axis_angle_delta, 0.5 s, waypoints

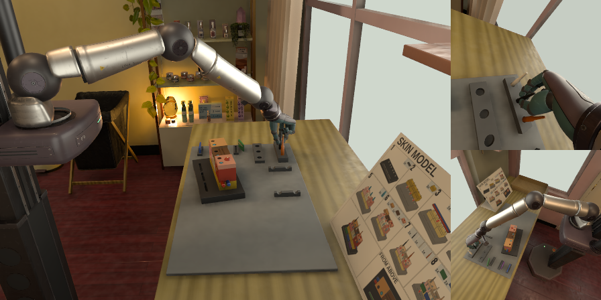R 707 375 66, 5 5 -100, 71 70 7, 4, tips 15 37 124, 24 54 125, 6 56 125, -10 40 65, -21 39 59. Base. Camera 516 -834 615, -1 90 -43, 100 -1 -4

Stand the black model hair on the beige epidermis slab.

position: -0.2 -0.1 2.6; gripper: 0.0; thumb: 0.0 0.9 -0.3; index: -0.2 -0.5 -0.2; middle: -0.1 -0.5 -0.2; ring: 0.0 0.0 -0.6; little: 0.1 0.1 -0.5
base: 0.0 0.0 0.0
